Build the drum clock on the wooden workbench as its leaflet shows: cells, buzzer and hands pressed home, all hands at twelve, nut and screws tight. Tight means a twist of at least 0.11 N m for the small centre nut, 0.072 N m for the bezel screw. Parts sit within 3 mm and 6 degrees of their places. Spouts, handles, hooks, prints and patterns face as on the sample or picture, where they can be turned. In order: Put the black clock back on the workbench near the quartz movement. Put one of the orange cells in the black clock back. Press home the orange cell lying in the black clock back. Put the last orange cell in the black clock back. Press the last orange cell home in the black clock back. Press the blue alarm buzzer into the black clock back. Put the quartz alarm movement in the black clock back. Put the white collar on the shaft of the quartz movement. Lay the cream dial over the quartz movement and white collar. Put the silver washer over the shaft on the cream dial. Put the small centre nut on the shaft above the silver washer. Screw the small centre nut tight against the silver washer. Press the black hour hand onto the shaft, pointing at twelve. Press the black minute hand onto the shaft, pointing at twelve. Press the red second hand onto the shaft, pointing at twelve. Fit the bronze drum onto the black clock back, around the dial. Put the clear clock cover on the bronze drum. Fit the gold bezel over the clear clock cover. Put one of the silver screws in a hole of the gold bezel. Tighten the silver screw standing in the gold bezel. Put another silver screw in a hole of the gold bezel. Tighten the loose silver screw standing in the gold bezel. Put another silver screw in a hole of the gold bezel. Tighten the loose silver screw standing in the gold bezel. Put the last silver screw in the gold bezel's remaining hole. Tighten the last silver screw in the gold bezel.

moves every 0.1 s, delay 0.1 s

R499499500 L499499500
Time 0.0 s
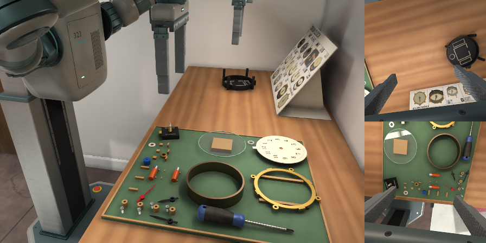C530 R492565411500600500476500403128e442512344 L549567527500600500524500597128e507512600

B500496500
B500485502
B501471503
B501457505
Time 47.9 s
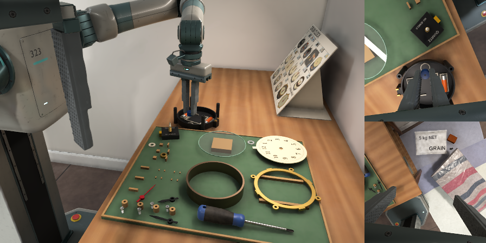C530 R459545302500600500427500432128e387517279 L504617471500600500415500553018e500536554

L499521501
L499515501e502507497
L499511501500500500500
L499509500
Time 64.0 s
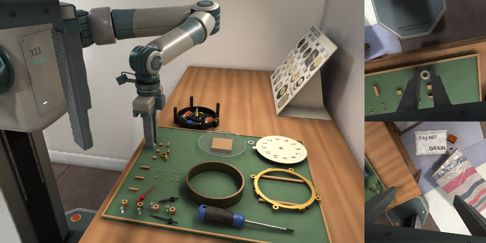C530 R459545302500600500427500432128e387517279 L474627438500600500525500597021e516544509

L500488501
L500473501
L500459502e496467506
L505448508e493460518
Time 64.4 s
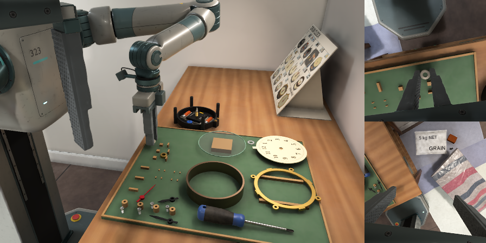C530 R459545302500600500427500432128e387517279 L474622438501600500525500597021e516542510

L512445516500499500500e489461530
L525454530e486474552
L536467542500499501500e482487566
L545481552500499501500e478499575
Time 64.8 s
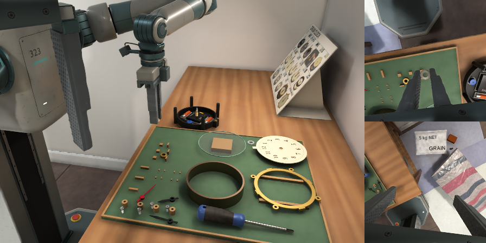C530 R459545302500600500427500432128e387517279 L479606443501600500524500597021e513530518

L550491558e474507576
L552496560501499499500
L552500560501498499500
L550504558
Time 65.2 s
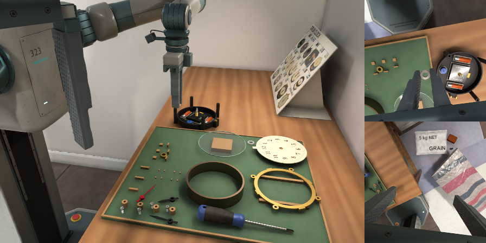C530 R459545302500600500427500432128e387517279 L496603462499600499523501597021e505530544

L546509554
L537516543
L526521531e487514521
L514519517
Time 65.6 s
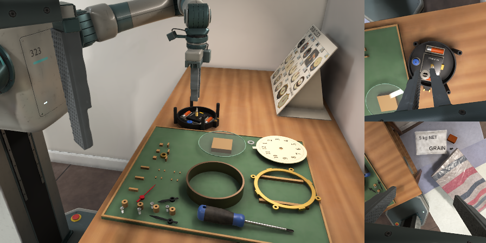C530 R459545302500600500427500432128e387517279 L510606478499600500522501598021e496537561

L506514507
L501508502
L500504501
L499502501
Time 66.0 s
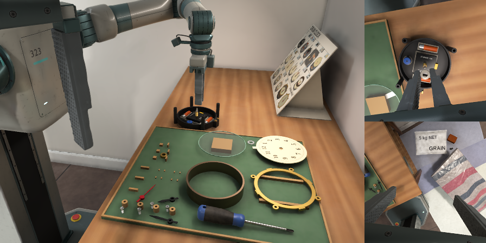C530 R459545302500600500427500432128e387517279 L513611481500600500522500598021e494539563

hold
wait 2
L499500500
L498501501
L496503501
